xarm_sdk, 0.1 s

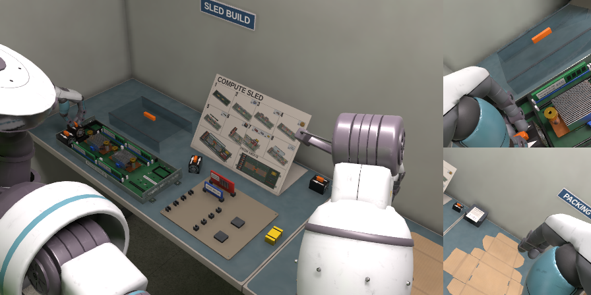R 429 -545 531, 0 0 -100, 100 0 0, 119, tips 21 -14 152, 30 130 154, 6 130 155. L 577 666 82, 0 -1 -100, -100 -1 0, 5, tips 21 -45 153, 33 -71 154, 9 -71 154. Base. Camera -206 -756 1133, 60 52 -60, 67 -75 2
right.set_servo_cartesian([429.3, -545.1, 531.1, -179.9, 0.2, 90.0])
right.set_gripper_position(850)
right.move_thumb(21.3, -13.6, 151.9)
right.move_index(29.9, 129.6, 153.6)
right.move_middle(5.8, 130.3, 154.5)
left.set_servo_cartesian([577.1, 666.3, 82.4, -179.9, -0.5, -89.5])
left.set_gripper_position(37)
left.move_thumb(21.1, -45.4, 152.8)
left.move_index(33.1, -71.0, 154.5)
left.move_middle(8.7, -71.0, 154.2)
base.move(0.0, 0.0, 0.0)

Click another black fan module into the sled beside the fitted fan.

right.set_servo_cartesian([429.1, -545.1, 531.1, -179.9, 0.1, 90.0])
right.move_thumb(21.2, -13.5, 151.9)
right.move_index(30.0, 129.5, 153.6)
left.set_servo_cartesian([577.1, 666.3, 79.4, -179.9, -0.5, -89.5])
left.set_gripper_position(0)
left.move_thumb(21.5, -57.4, 148.8)
left.move_index(32.1, -64.9, 152.5)
left.move_middle(8.1, -65.2, 151.4)
